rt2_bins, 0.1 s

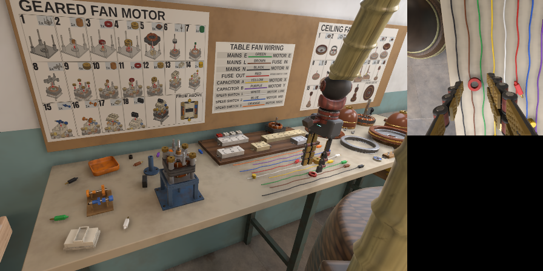R 530 -40 53, 0 1 -100, 91 40 0, 42. Camera -174 368 459, 91 -1 -41, 1 -100 4

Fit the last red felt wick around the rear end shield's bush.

0 128 127 127 128 128 128 173
